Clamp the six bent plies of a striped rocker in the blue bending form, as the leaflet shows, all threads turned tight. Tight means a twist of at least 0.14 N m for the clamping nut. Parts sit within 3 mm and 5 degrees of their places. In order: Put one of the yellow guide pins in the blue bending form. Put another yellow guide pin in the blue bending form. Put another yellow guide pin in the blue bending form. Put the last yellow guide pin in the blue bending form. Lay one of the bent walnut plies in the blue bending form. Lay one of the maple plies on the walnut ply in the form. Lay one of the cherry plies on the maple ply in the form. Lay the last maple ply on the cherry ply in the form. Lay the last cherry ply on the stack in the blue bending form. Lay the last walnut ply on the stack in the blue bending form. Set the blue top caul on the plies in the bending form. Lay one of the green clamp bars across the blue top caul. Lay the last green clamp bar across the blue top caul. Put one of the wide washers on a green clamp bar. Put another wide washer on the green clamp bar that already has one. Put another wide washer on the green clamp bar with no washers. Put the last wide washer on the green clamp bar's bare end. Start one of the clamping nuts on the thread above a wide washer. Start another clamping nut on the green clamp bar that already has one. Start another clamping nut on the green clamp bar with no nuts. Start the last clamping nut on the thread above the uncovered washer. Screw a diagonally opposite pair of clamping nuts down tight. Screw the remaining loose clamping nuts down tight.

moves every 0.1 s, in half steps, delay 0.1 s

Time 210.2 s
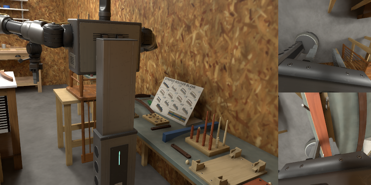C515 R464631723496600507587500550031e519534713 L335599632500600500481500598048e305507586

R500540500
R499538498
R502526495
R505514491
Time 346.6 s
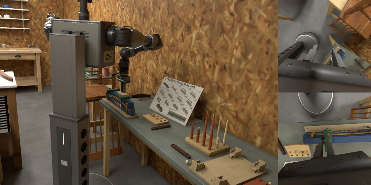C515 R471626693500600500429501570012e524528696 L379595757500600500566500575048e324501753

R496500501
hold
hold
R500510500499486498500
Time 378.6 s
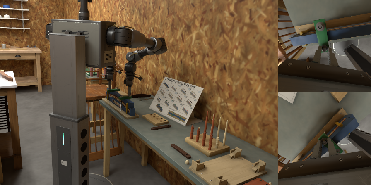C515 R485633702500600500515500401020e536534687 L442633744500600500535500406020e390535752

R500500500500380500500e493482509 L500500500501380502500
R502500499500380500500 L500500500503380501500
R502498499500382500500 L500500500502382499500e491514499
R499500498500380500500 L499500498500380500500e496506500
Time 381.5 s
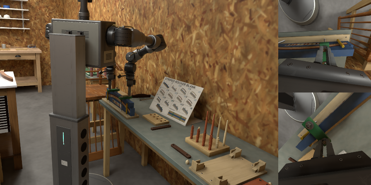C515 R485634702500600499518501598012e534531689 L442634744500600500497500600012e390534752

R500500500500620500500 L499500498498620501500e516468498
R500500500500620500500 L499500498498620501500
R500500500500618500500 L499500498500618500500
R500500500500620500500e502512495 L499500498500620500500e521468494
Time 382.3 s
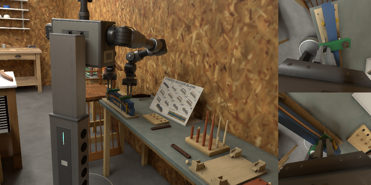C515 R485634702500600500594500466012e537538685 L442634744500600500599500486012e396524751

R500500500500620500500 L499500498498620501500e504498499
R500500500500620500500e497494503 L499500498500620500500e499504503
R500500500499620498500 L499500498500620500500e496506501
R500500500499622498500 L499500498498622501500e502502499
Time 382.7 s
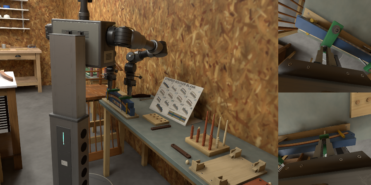C515 R485634702500600500534500406012e537539685 L442634744500600500552500415012e396524751

R500500500500620500500e499506498 L499500498498618501500e498504501
R500500500500620500500e498490505 L499500498500618500500e502500499
R500500500500618500500 L499500498500620500500e500500500
R500500500500618500500 L499500498498620501500e500502500
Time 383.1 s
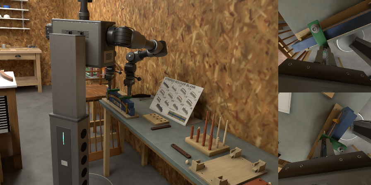C515 R485634702500600500450500414012e537539685 L442634744500600500468500405012e396524751

R500500500500620500500e501506497 L499500498498620501500e500502500
R500500500500620500500e498490505 L499500498498620501500e503500497
R500500500500612500500 L499500498498612501500
R500500500500572500500 L499500498498570501500
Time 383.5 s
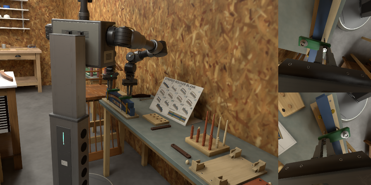C515 R485634702500600500402500482012e537539685 L442634744500600500407500463012e397523750

L499500498500526500500
hold
hold
R500500500500500500510 L499500498500500500510
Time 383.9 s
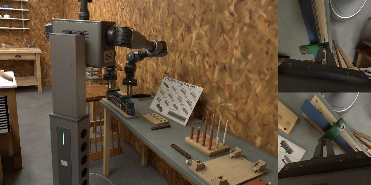C515 R485634702500600500400500504012e537539684 L442634744500600500401500484012e397522750

R500500500500500500508 L499500498500500500508
hold
L500498500500498500500
R500500500500492500500 L501498502500490500500
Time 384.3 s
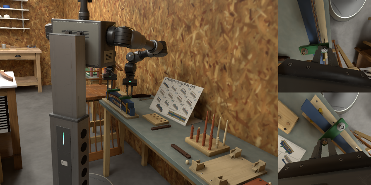C515 R485634702500600500400500504020e537539684 L442634743500600500401500484020e397522750

R500500500500452500500 L501500502500450500500
R500500500500408500500e495484509 L500500500500408500500
R498498501500386500500 L500500500500386500500
R497498499500380500500 L498500501500380500500
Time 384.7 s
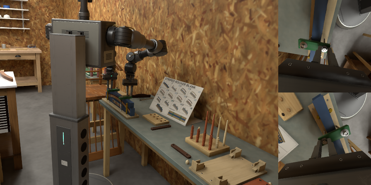C515 R485634702500600500413500451020e537537686 L442634744500600500425500434020e394526751

R499500498500380500500e495484509 L497500499500382500500
R502500499500380500500 L500500500501382502500
R500500500500380500500 L502500499501380502500
R500500500500382500500e491484510 L500500500502380499500
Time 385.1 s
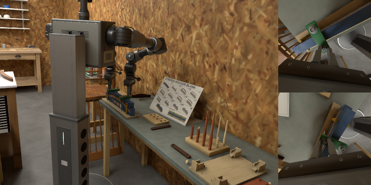C515 R485634702500600500482499402020e536534687 L442634744499600500502500400020e391533752

R500500500500380500500 L500500500502380499500
R500498500500380500500e493480509 L498500501500380500500
R500498500500380500500 L499500498500380500500
R500500500500380500500e491480510 L500500500501380502500e499508498
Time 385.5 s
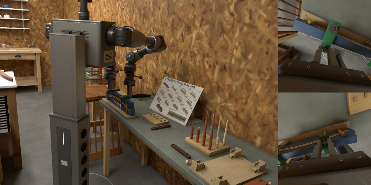C515 R485634702500600500564499423020e534530689 L442634744500600500578500437020e388540752

R499500498500380500500 L500500500501380502500
R500500500501380502500 L500500500500380500500e500500500
R500500500500380500500e500496500 L499500498500380500500e498500501
R500500500500380500500 L500498500502380499500e503494501
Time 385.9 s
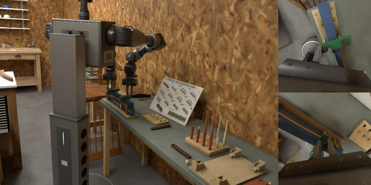C515 R485634702500600500600500498020e533527690 L442634744500600500598500519020e388540752

R499500498500380500500 L500500500501380502500e502500499
R500498500500380500500e502502499 L500500500500380500500e502500499
R500498500500378500500 L500500500500378500500e500500500
R500502500500380500500e502502499 L499500498500378500500e500502500
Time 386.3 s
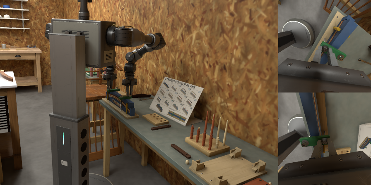C515 R485634702500600500566500575020e532527691 L442634744500600500549500587020e388540752

R500500500500380500500e502502499 L500500500501380502500e502498499
R500500500500380500500e505508496 L500500500501382502500e497502499
R500500500500380500500 L500500500500380500500e500500500
R500500500498390501500 L499500498500388500500e500502500
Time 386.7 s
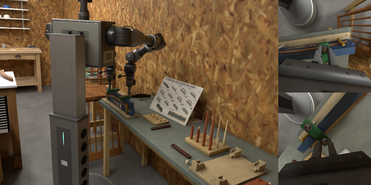C515 R485634702500600500485500599020e533527691 L442634744499600500465500594020e388540752

R500498500498428501500 L500500500500426500500
R498498501500472500500
R499500498
hold
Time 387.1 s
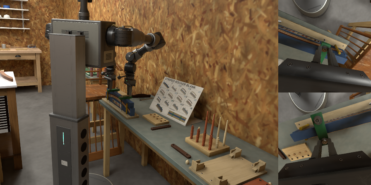C515 R485634702500600500454500589020e532526691 L442634744500600500437500577020e388541751

hold
R500500500
R500500500500500500480 L500498500500500500480
hold
hold
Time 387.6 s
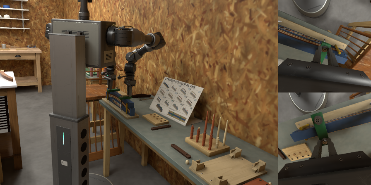C515 R485634702500600500454500589019e532526691 L442634744500600500437500578014e388541751

L499500498
R500500500500508500500 L499500498500508500500
R500500500500548500500 L499500498500548500500
R500500500500592500500 L499500498500592500500
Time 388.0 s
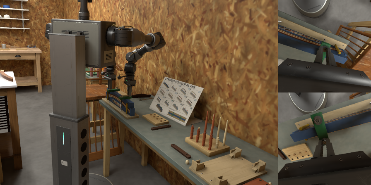C515 R485634702500600500460500591012e532527691 L442634744500600500442500581012e388540752

R500500500500614500500 L499500498500614500500e512470502
R500500500500618500500 L499500498500618500500
R500500500500618500500 L499500498500618500500
R500500500500620500500 L499500498500620500500e519468499
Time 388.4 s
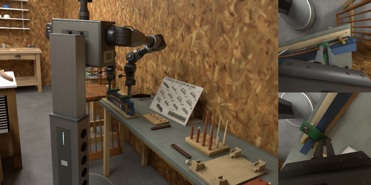C515 R485634702500600499538501592012e534531689 L442634744500600500519500598012e390534752

R500500500500620500500 L499500498500620500500
R500500500502622499500e502514495 L499500498498620501500
R500500500502620499500 L499500498498620501500
R500500500500620500500 L499500498498620501500e521468494
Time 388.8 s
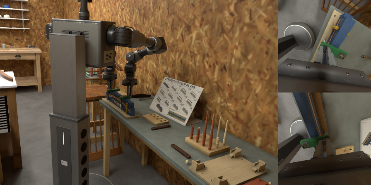C515 R485634702500600500595500530012e536534687 L442634744500600500587500549012e394527751

R500500500500620500500 L499500498500620500500
R500500500500620500500 L499500498500620500500e507486497
R500500500500618500500 L499500498498618501500e500502500
R500500500500618500500 L499500498498618501500e498506501
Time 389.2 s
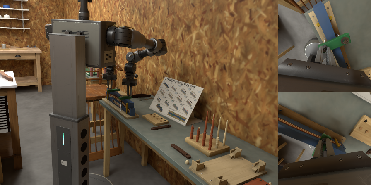C515 R485634702500600500584500446012e537538685 L442634744500600500593500464012e396524751

R500500500500618500500 L499500498498618501500
R500500500500618500500e500510496 L499500498498618501500e500500500
R500500500500620500500e496490506 L499500498498620501500e496506501
R500500500500622500500 L499500498498620501500e498506501
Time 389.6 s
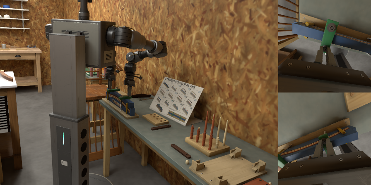C515 R485634702500600500514500401012e537539685 L442634744499600500534500406012e396524751

R500500500500620500500 L499500498498620501500e500504500
R500500500500618500500e499504498 L499500498498618501500e497504503
R500500500500618500500e498490505 L499500498498618501500
R500500500500620500500 L499500498498620501500e502498499
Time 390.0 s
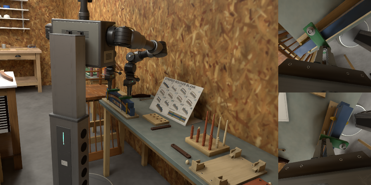C515 R485634702500600500433500426012e537539685 L442634744500600501450500413012e397523750

R500500500500620500500 L499500498498620501500
R500500500500612500500e502510495 L499500498498612501500
R500500500500572500500 L499500498498572501500
R500500500500528500500
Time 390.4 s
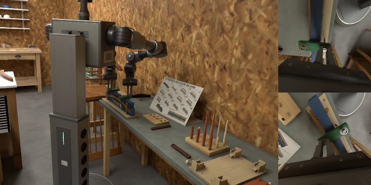C515 R485634702500600500400500497012e537541684 L442634744500600500403500477012e398521750

hold
R500500500500500500500
hold
R500500500500500500510 L499500498498500501510
R500500500500500500508 L499500498498500501508
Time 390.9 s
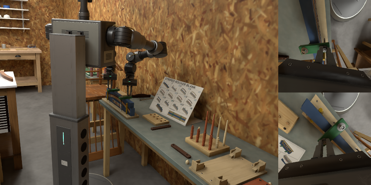C515 R485634702500600500400500503012e537541684 L442634744500600500402500483012e398521750

L499500498500498500500
hold
R499500498500474500500 L500500500500472500500
R499500498500428500500 L501500502500428500500
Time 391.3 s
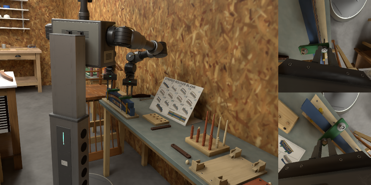C515 R485634702500600500400500496020e537541684 L442634743500600500403500475020e398521750

R500500500500394500500 L501500502500394500500
R498500501500382500500e496480510 L500500500500380500500
R498500501500380500500 L500500500500380500500
R500498500500378500500 L500500500500380500500
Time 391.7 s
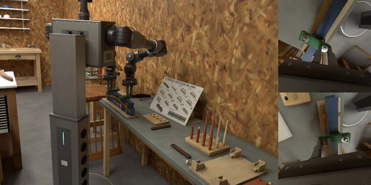C515 R485634702500600500434500425020e536537686 L442634744500600500451499413020e394528751

R501498497500380500500 L500500500500380500500
R502500499500382500500e495482509 L500500500501382502500
R500500500500380500500 L499500498503380501500
R500500500500380500500 L499500498502380499500
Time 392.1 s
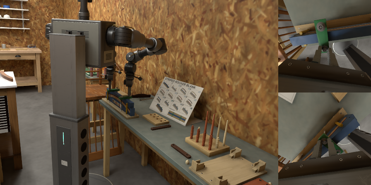C515 R485634702500600499515499401020e535534687 L442634744499600500536500407020e390535752

R498500501500380500500e493484509 L498500501500380500500
R498500501500382500500 L500500500500382500500
R500498500500382500500 L500500500501382502500e497516497
R502498499500378500500 L500500500501380502500e499506498
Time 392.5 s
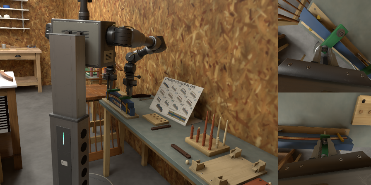C515 R485634702500600500585499448020e534531689 L442634744500600500594500467020e388540751

R502500499501378502500 L502500499500380500500e504496500
R500500500501382502500e491480510 L499500498502380499500e500500500
R500500500500382500500 L499498498502380499500e503496501
R499500498500380500500e498500501 L498500501500380500500
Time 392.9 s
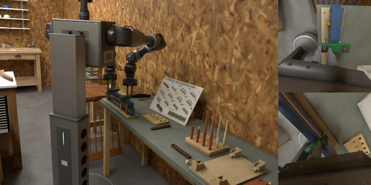C515 R485634702500600500595500532020e532527691 L442634743500600500586500551020e388540752

R498500501500380500500 L498500501500380500500e500500500
R500500500500380500500 L500500500500380500500e500500500
R500498500500380500500e503506497 L504498499500380500500e506496500
R500498500500382500500 L500500500500382500500e502502499
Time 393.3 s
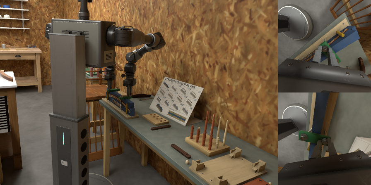C515 R485634702500600500536500593020e532527691 L442634744500600500516500599020e388540752

R500500500500382500500 L500500500500382500500e500502500
R500500500500380500500e501504497 L497500499500380500500e504498500
R500500500500406500500 L498500501500406500500
R500500500500452500500 L500500500500452500500e500498500
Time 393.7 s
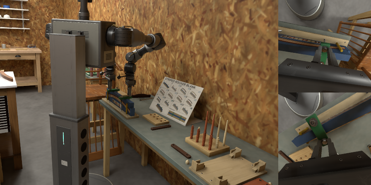C515 R485634702500600500458500591020e533528690 L442634744500600500440500580020e388540752

hold
hold
hold
R500500500500500500480 L500498500500500500480
hold
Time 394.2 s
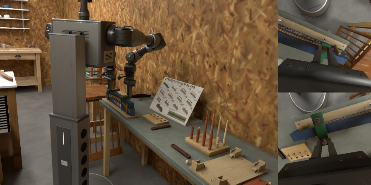C515 R485634702500600500453500588020e532527691 L442634744500600500436500576020e388540752

L500500500
R500500500
hold
hold
R500500500500526500500 L500500500500526500500
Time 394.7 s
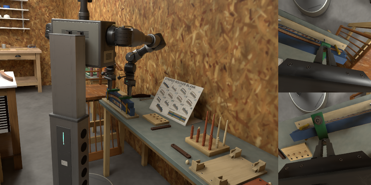C515 R485634702500600500453500588012e532527691 L442634744500600500435500576012e388540752

R500500500500572500500 L500500500500570500500
R500500500500608500500 L500500500500604500500e512474502
R500500500500620500500 L499500498500616500500
R500500500500622500500 L499500498500618500500
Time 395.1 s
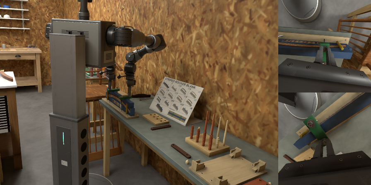C515 R485634702500600500507500600012e534531689 L442634744500600500484500599012e390535752

R500500500500620500500 L499500498498616501500e514468498
R500500500500620500500 L499500498498618501500
R500500500500622500500 L499500498500618500500
R500500500502620499500 L501500497500618500500e524468495
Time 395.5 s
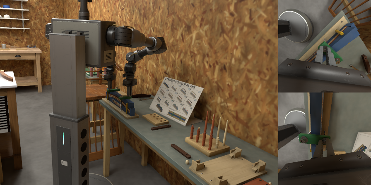C515 R485634702500600499581501558012e536535687 L442634744500600500564500577012e393529752

R500500500502622499500e504514494 L499500498500618500500
R500500500500622500500 L499500498500620500500e516480496
R500500500500620500500 L499500498498616501500
R500500500500622500500 L499500498498618501500e502502499
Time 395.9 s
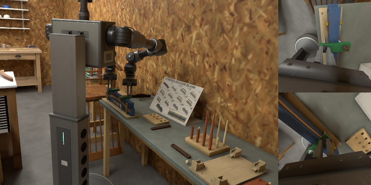C515 R485634702500600500597500475012e537538685 L442634744500600500600500501012e396524751

R500500500500620500500 L499500498500616500500
R500500500500620500500e500502500 L499500498500618500500e503500497
R500500500500620500500e496490506 L499500498498618501500e498504501
R500500500500622500500 L499500498498618501500e496508501
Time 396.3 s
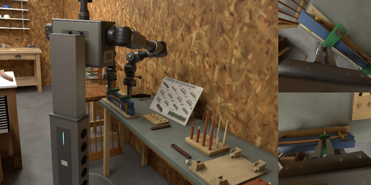C515 R485634702500600500542500409012e537539685 L442634744500600500567500425012e396524751

R500500500500622500500 L499500498498616501500e502500499
R500500500500620500500e497498503 L499500498498616501500e501500497
R500500500500620500500e496490506 L499500498498618501500e498502501
R500500500500622500500 L499500498498620501500e502500499
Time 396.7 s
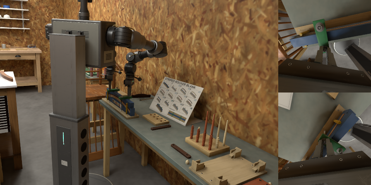C515 R485634702500600500457500410012e537539685 L442634744499600500488500401012e396524750

R500500500500622500500 L499502498498618501500e500504500
R500500500500594500500e498502501 L499502498498618501500e501500497
R500500500500548500500 L499502498498616501500e497498499
L499500498498592501500
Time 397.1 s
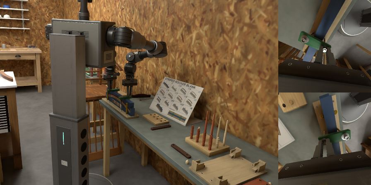C515 R485634702500600500407500462012e537540684 L442634744500600500417500444012e397524750

L499500498498548501500
hold
hold
R500500500500500500513 L500500500500500500513
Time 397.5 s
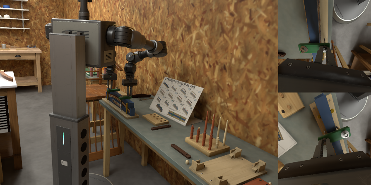C515 R485634702500600500406500465012e537540684 L442634744499600500404500473012e397523750

hold
hold
hold
R500496500500498500500 L500498500500498500500
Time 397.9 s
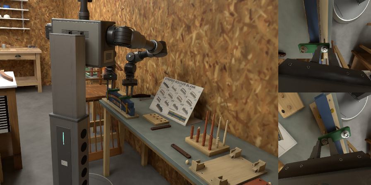C515 R485634702500600500406500465025e537540684 L442634744499600500404499473025e397523750

R497482499500492500500 L500482500500492500500
R497468499500480500500e497458514 L501468502500480500500
R494472496500444500500e489448522 L506474504500444500500
R491488493500410500500 L509488505500410500500
